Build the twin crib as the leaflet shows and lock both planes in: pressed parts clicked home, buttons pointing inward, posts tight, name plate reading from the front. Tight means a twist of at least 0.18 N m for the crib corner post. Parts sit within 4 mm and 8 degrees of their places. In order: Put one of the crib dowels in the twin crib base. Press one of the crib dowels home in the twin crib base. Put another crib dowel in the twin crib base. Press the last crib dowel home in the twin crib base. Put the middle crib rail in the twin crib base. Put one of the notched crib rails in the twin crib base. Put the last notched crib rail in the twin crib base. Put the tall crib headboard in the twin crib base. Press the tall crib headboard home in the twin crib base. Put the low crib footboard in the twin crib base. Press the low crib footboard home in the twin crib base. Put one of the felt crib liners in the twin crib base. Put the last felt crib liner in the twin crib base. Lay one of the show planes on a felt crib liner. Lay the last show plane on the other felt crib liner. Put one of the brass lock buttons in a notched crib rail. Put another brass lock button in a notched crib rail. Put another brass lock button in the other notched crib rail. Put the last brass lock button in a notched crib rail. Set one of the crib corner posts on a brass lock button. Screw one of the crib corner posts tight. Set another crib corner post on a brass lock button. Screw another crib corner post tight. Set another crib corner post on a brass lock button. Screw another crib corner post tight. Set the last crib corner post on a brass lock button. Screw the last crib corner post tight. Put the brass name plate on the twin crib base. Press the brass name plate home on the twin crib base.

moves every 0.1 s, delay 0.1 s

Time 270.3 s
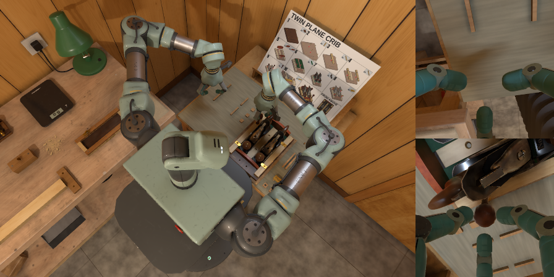C567 R556753384501600499400501507029t500477647i519512646m480511647e587687321 L502749412500600500591500459040t500528633i524486632m476486633e434675421

R497500500489495488500
R498501501489499488500
R499505500492500491500
R500508499
R500510497
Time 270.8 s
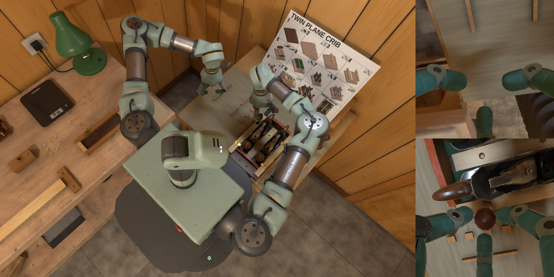C567 R555754384517597485401516495029t500477647i519511646m480511647e576681330 L502749412500600500591500459040t500528633i524486632m476486633e434675421

R501508497501499500500
R500505498501492500500
R500502498500484500500
R499500498500479500500
R499499498500478500500
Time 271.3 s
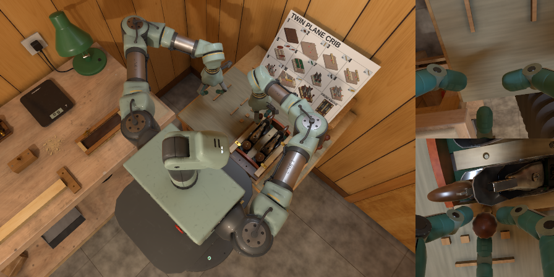C567 R555758384519597487403516483029t500477647i519511646m480511647e575683330 L502749412500600500591500459040t500528633i524486632m476486633e434675421

R500498498501485500500
R500498498
hold
R499499498500500500500
hold
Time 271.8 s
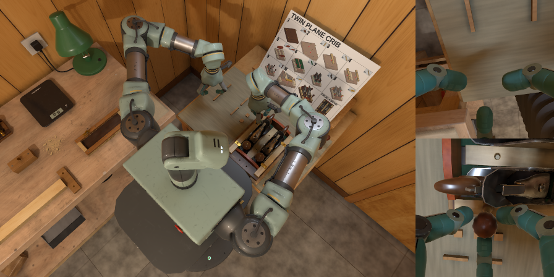C567 R555758384521597491407517467029t500477647i519511646m480511647e576682330 L502749412500600500591500459040t500528633i524486632m476486633e434675421

hold
hold
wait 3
Rt500505500i493496500m505498500
Ri492495500
Rt500505500i496497500m505497500
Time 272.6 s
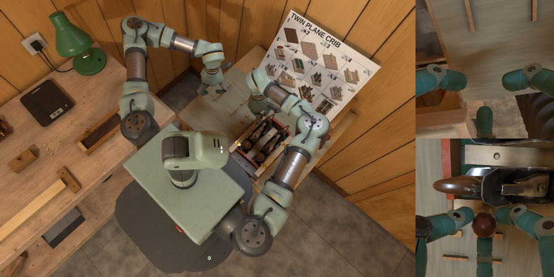C567 R555758384521597490407517467025t500479647i517510647m482510647e576682330 L502749412500600500591500459040t500528633i524486632m476486633e434675421

Rt500505498i495496497m506496497
Rt500515492i482489488m519489488
R500499498t500524486i471483479m529483479
R500498498500503500500t500526484i469482476m531482476
R499498498500510500500t500520489i475486483m525486484
R499498498500516500500t500518491i478487485m522487486
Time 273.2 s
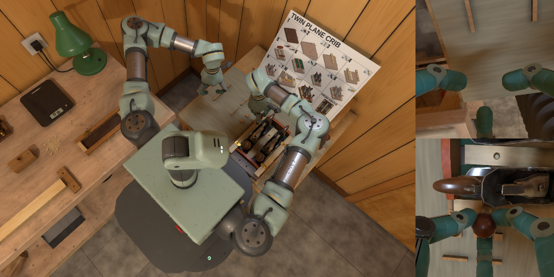C567 R555758384520597490407516468020t500482646i515509646m484509646e576682330 L502749412500600500591500459040t500528633i524486632m476486633e434675421

R499498498500518500500
R500498498500518500500t500520489i474487482m524484483
R500498498500519500500t500523487i471486479m526483481
R500498498500519500500t500525485i468485476m529481478
R500498498500519500500
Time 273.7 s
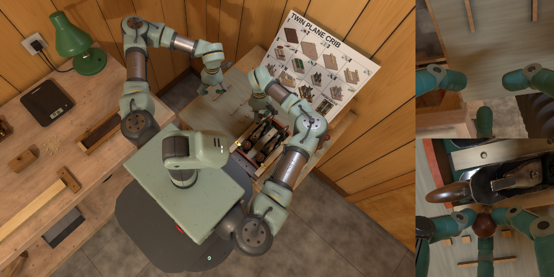C567 R555758384517597485402516494020t500482646i516508646m485510646e575683330 L502749412500600500591500459040t500528633i524486632m476486633e434675421

R500497498500519500500
R500497498500519499500
R500498498500519499500
R500498498500519500500e497509501
R500497498500516500500t500524486i467485476m528479478
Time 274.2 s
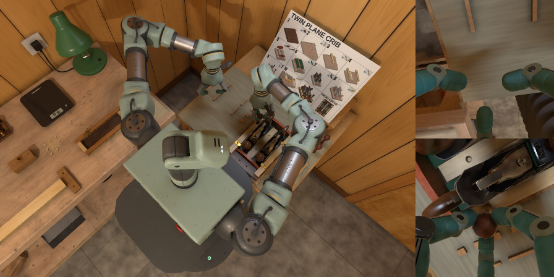C567 R555758384513597481403516520019t500482646i516508646m485510646e574685331 L502749412500600500591500459040t500528633i524486632m476486633e434675421

hold
hold
Ri466487476m527479478
hold
hold
R499497497500498500500t500513494i481493490m515488491
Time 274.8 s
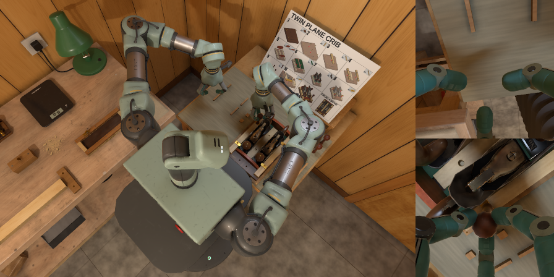C567 R555758384509597480408516536019t500482646i516507646m486511646e574687331 L502749412500600500591500459040t500528633i524486632m476486633e434675421

R499497497500494500500t500499500i500499500m501500500
R499498497500491500500t500498500i501500500m499501500
R499498497500488500500t500498500i502501500m498501500
R499499498500477500500
R499499498500465500500
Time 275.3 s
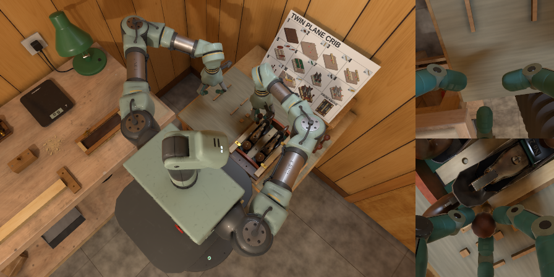C567 R555758384512597481404516524025t500479646i518508647m482512647e575686331 L502749412500600500591500459040t500528633i524486632m476486633e434675421

R499499497500457500500t500500499
R499498497500457500500i501500500
R499498497500470500500
hold
hold
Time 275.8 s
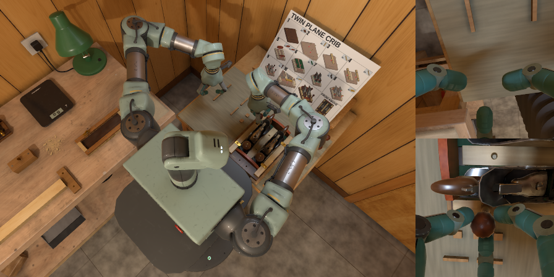C567 R555758384520597490407516468026t500478646i519509647m482512646e576682330 L502749412500600500591500459040t500528633i524486632m476486633e434675421

R500499499
hold
Rt500498501i495499500m502497500
Rm503496500
Ri495499500
